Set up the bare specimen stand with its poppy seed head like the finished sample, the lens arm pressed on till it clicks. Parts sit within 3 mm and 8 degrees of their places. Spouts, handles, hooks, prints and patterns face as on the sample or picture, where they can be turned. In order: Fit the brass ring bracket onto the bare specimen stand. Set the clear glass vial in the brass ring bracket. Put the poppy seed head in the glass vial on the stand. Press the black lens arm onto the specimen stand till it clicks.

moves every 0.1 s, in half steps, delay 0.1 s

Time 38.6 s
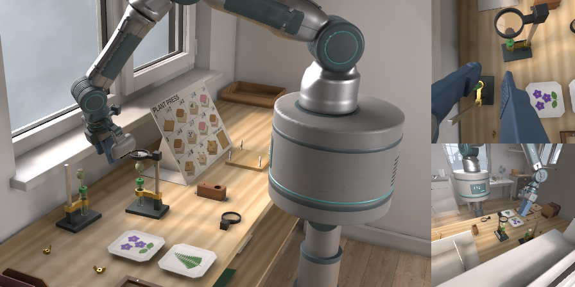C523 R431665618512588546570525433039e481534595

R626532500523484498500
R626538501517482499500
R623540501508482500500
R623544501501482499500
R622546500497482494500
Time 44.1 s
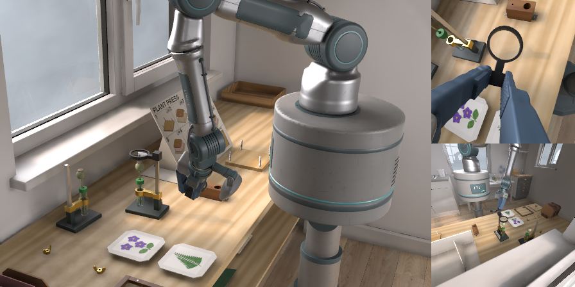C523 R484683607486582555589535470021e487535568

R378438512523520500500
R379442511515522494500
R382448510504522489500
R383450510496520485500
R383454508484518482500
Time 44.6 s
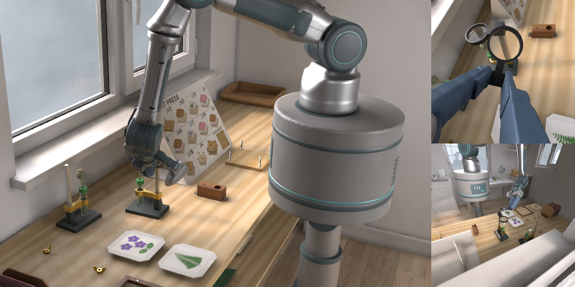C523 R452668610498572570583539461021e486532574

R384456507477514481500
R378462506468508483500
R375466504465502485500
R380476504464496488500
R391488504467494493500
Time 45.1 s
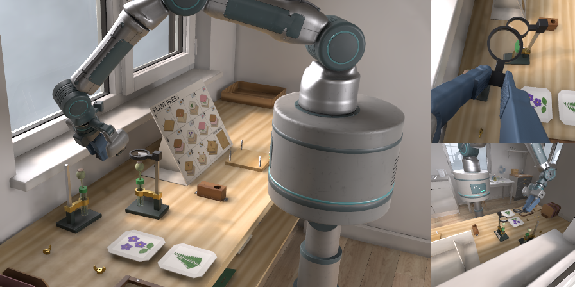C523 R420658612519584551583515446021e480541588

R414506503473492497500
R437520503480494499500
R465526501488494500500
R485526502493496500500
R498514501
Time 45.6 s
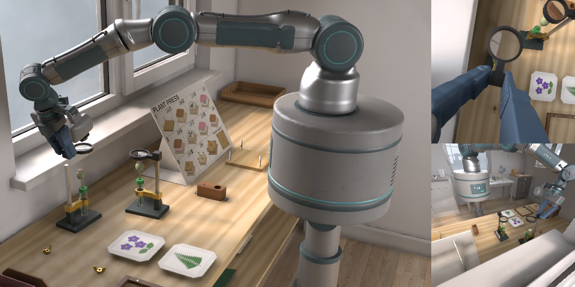C523 R399660612521592533586498448021e475565596

R504506502498500501500
hold
hold
hold
R507496501
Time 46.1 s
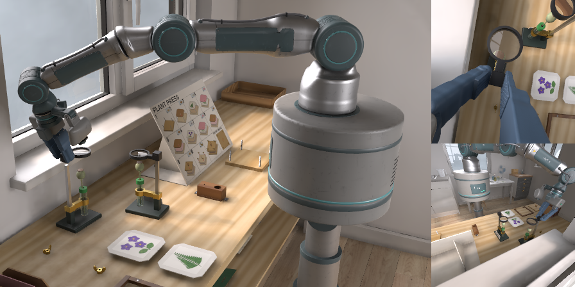C523 R398663612521593531586498449021e475569596

hold
hold
hold
R507504501
R507510501
R507516501
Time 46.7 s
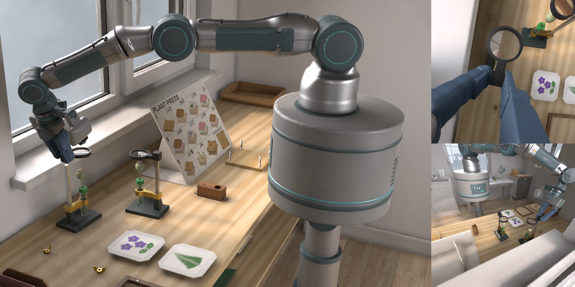C523 R399663612521593531586498449021e475569596

R505516502
R505518502
R506518503
R506518503
R505514502
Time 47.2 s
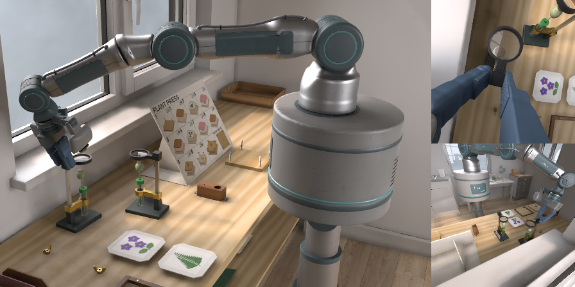C523 R399668612521593531586498449021e475574596

hold
hold
R508512502
R509518504
R510526506
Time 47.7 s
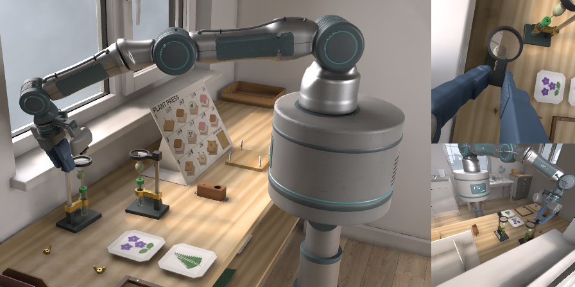C523 R399670612521593531586498449021e475577596

R511532507
R511534507
hold
R510526506
R509516504
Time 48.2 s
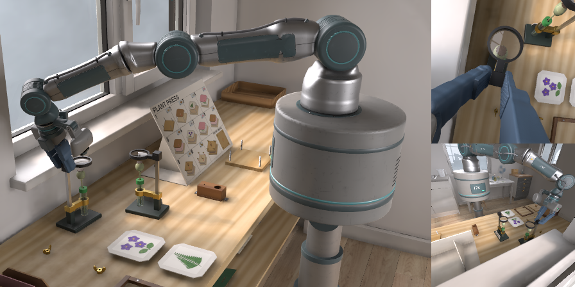C523 R399670612520593532586499449021e475580596

R508506502
R507500501
R507494501
R507492501
hold
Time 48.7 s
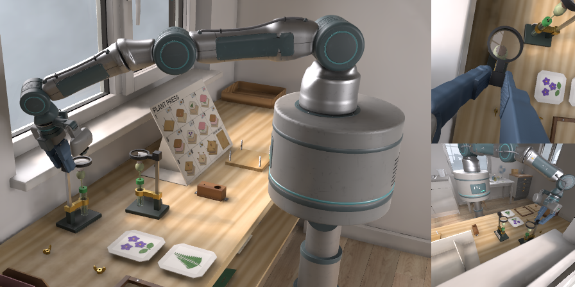C523 R398670612520593531586498449021e475577596

hold
R507492501500500500512
hold
hold
hold
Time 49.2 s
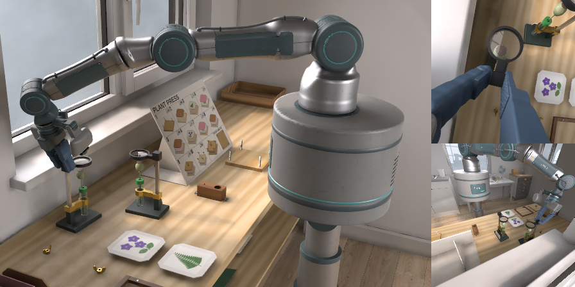C523 R398670612520593532586498449021e475575596

hold
hold
R508482502
R510460501
R516432500500500500508
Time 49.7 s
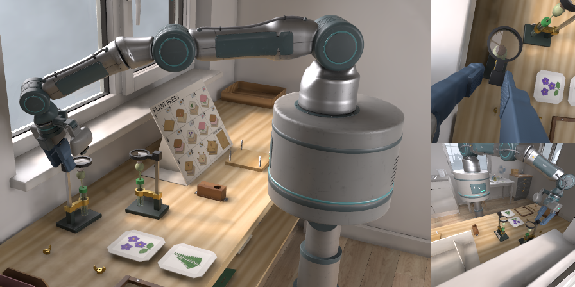C523 R399669612521593532586498449033e475574596

R530414499
R544406500500500500517
R557412500
R556440501499500498503
R539482501
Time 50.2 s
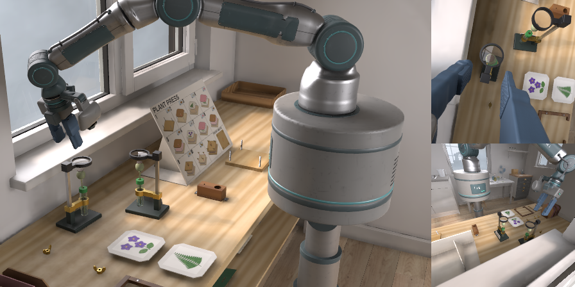C523 R406649611520593532586499450051e478544596

R522512502
hold
hold
hold
hold
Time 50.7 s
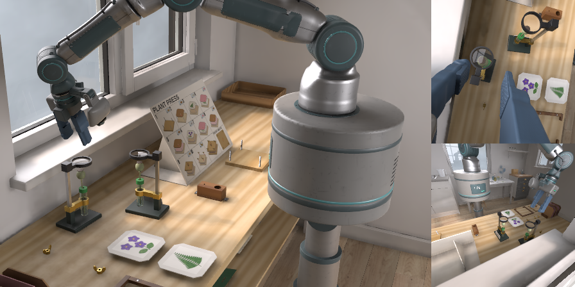C523 R411648611521593531586498450054e480538596

hold
hold
hold
hold
hold
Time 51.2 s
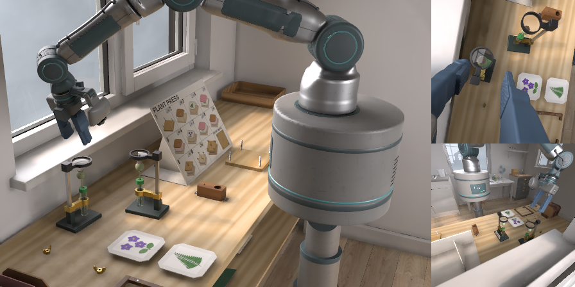C523 R411648611521593531586498450054e480538596

hold
hold
hold
hold
hold
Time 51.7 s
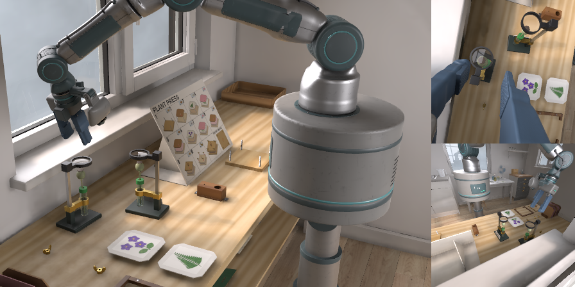C523 R411648611521593531586498450054e480538596

done
